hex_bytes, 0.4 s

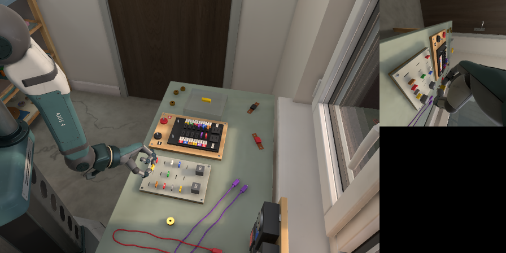R -116 727 496, 73 64 -23, 30 1 96, 6, tips 18 31 107, 18 60 108, 7 44 67. Base. Camera 1533, 0 73 68, 100 1 0

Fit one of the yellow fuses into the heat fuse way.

7FA7F480C800800800F7B80080080080080080080080080080180090E
